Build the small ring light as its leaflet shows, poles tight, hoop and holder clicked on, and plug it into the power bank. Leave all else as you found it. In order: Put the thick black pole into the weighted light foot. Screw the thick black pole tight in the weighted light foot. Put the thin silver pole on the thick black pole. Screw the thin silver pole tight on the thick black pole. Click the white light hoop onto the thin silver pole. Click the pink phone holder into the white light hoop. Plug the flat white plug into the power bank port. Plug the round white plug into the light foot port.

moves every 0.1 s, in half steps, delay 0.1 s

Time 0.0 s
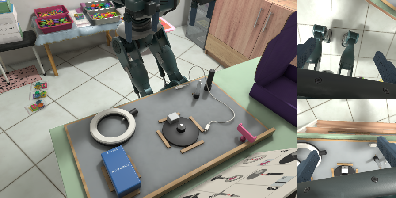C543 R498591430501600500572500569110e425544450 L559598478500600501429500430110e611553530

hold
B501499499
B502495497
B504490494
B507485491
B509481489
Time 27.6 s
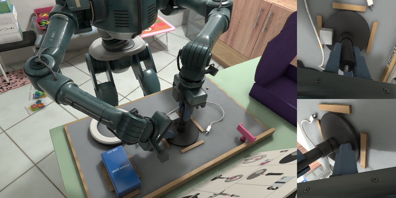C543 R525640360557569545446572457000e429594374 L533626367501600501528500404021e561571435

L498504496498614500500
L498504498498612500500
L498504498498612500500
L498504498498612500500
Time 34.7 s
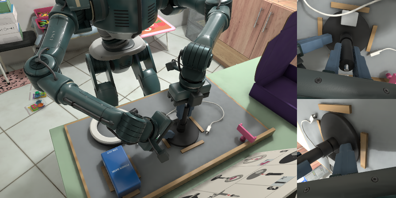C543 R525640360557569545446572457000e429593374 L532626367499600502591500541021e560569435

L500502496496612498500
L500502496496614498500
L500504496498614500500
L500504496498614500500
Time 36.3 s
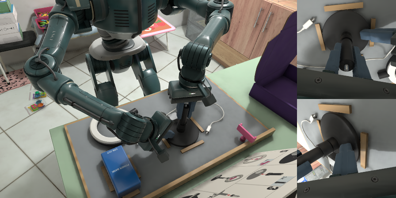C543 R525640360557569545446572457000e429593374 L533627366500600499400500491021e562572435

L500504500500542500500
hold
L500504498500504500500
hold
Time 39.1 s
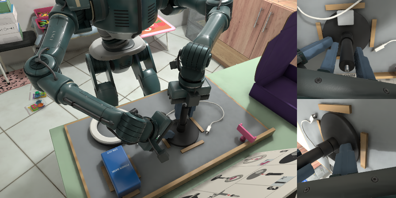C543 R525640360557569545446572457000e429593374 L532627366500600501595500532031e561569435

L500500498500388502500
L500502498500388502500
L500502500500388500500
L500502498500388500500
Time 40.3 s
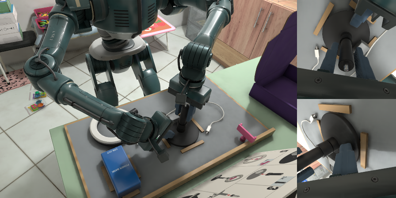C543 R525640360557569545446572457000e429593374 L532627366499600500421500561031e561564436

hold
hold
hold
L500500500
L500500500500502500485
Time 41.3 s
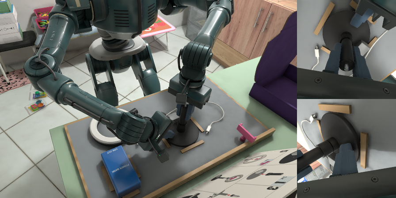C543 R525640360557569545446572457000e429593374 L532627366499600499421500561021e561564436

L500502498502514500504
L500502500500542500500
L500502500500570500500
L500502500502594500500
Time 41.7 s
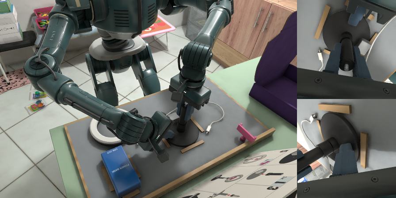C543 R525640360557569545446572457000e429593374 L532627366499600499435500576021e561565436

L500502498502608500500
L500502498500612498500
L500502500500612498500
L500502498500614498500
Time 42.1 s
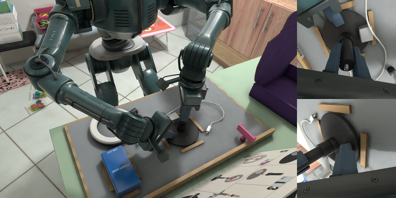C543 R525640360557569545446572457000e429593374 L532627366499600501509500600021e561567435

L500502498500614498500
L502502498500612498500
L502504498498614498500
L502504498498614498500
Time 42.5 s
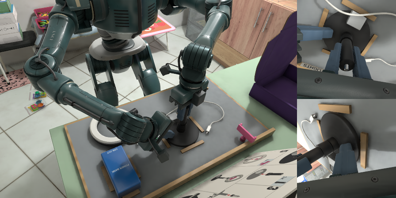C543 R525640360557569545446572457000e429593374 L532627367499600502581500559021e561568435

L500504498498612498500
L500504498498614498500
L500504498498612498500
L500504496496612498500
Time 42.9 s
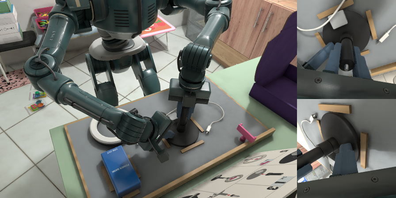C543 R525640360557569545446572457000e429593374 L533627367500600502598500479021e560569435

L500504496496612500500
L500504496498614500500
L500504498498614500500
L500504498498612500500
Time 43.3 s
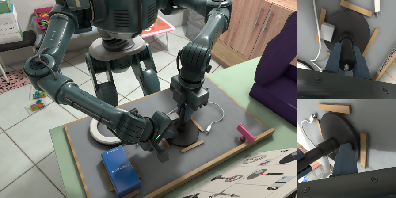C543 R525640360557569544446572457000e429593374 L533627367501600501550500413021e561570435

L500504498498614500500
L500504498498614500500
L500504498498614500500
L500504498498612500500
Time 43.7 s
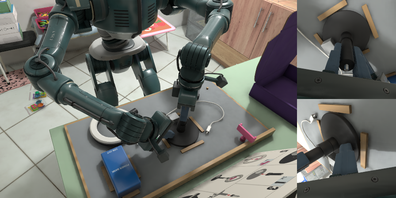C543 R525640360557569545446572457000e429593374 L533627366501600500468500405021e562571435

L498504498498612500500
L498504498498614502500
L500504498498612502500
L500504498500614500500
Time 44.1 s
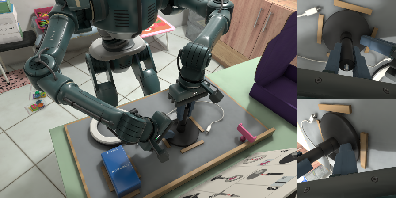C543 R525640360557569545446572457000e429593374 L533627366500600499408500460021e562572435

L500504498500598500500
L500504498500572502500
L500504498500544500500
hold
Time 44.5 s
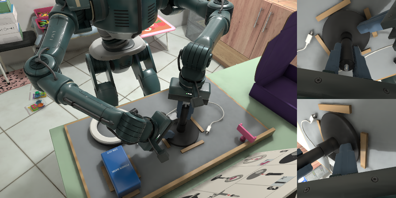C543 R525640360557569544446572457000e429593374 L532627366500600500402500519021e562573435

hold
hold
L500504498500500502510
L500502498500496502500
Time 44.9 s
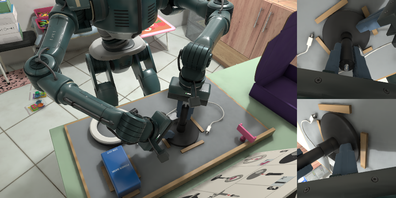C543 R525640360557569544446572457000e429593374 L532627366500600500404500527021e562573435

L500500498500472500500
L500500500500446500500
L500502500500420500500
L502502498500400500500
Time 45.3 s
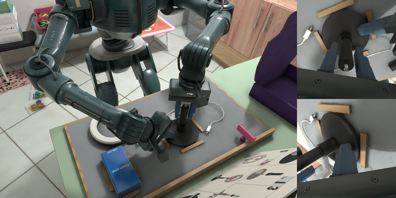C543 R525640360557569545446572457000e429593374 L532627366499600499400499507031e563573435

L502500498500392500500
L500500498500390502500e498490498
L500502498500390502500
L500502498500390500500
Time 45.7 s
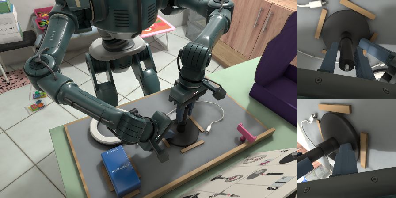C543 R525640360557569545446572457000e429593374 L532627366500600499431499428031e562572435

L500500500500390500500
L500500500500396502500
L502502498500418502500
L502502498500444500500
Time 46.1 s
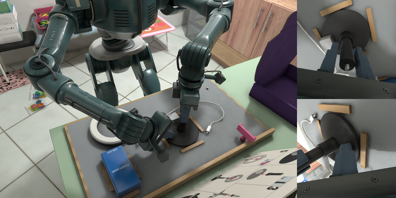C543 R525640360557569545446572457000e429593374 L532627366501600499494499400031e562571435

L500502498500472500500
hold
hold
hold
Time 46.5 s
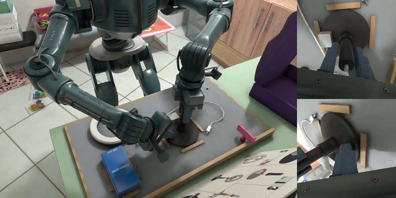C543 R525640360557569545446572457000e429593374 L533627366501600499520499402031e562570435

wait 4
L500502498502500500485
hold
hold
hold
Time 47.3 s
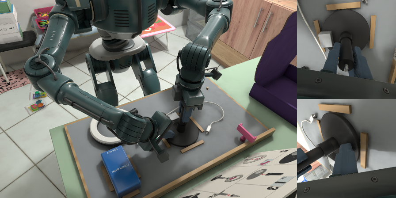C543 R525640360557569545446572457000e429593374 L532627366501600500520500402022e561571435

hold
L502502498498500500493
L502502498498512500504
L502502498498530500500
L502502498498552500500
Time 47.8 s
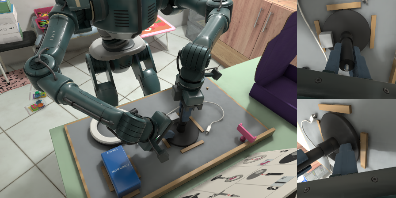C543 R525640360557569545446572457000e429593374 L532627366501600500517500401021e562571435

L502502496498568500500
L500504496498580498500
L498504496498584498500
L498504498498574498500
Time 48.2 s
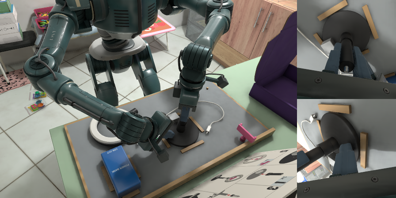C543 R525640360557569544446572457000e429593374 L533627366500600500480500402022e562571435

L500504498496554500500
L502504498496532500500
L500504498498516500500
hold
